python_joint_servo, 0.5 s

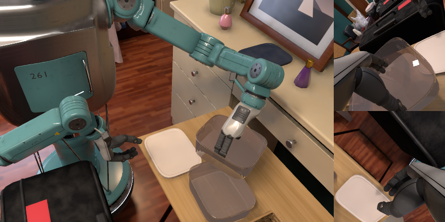R joints 60 7 -68 106 54 -83 172, 399 144 814, -1 91 -41, 1 -41 -91, 26, tips 15 26 125, 21 67 126, 4 67 126. L joints 46 51 -13 86 83 -91 -53, 525 380 837, -3 4 -100, -45 89 5, 94, tips 12 0 126, 22 -112 121, 4 -107 127. Torso joints 204. Camera 941 -29 1493, -65 33 -69, 44 90 1
right.servo_j([1.051, 0.123, -1.195, 1.850, 0.943, -1.454, 3.005])
right.gripper.move(0.026)
right.move_thumb(0.015, 0.026, 0.125)
right.move_index(0.021, 0.067, 0.126)
right.move_middle(0.004, 0.067, 0.126)
left.servo_j([0.807, 0.896, -0.224, 1.499, 1.446, -1.590, -0.919])
left.gripper.move(0.094)
left.move_thumb(0.012, 0.000, 0.126)
left.move_index(0.022, -0.112, 0.121)
left.move_middle(0.004, -0.107, 0.127)
torso.move(0.204)

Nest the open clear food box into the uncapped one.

right.servo_j([1.059, 0.149, -1.105, 1.952, 0.997, -1.567, 3.011])
right.gripper.move(0.027)
right.move_index(0.021, 0.068, 0.126)
right.move_middle(0.004, 0.068, 0.125)
left.servo_j([1.154, 0.670, -0.442, 1.103, 1.389, -1.745, -1.295])
left.gripper.move(0.096)
left.move_thumb(0.013, 0.031, 0.113)
left.move_index(0.024, -0.125, 0.114)
left.move_middle(0.003, -0.122, 0.122)
torso.move(0.205)
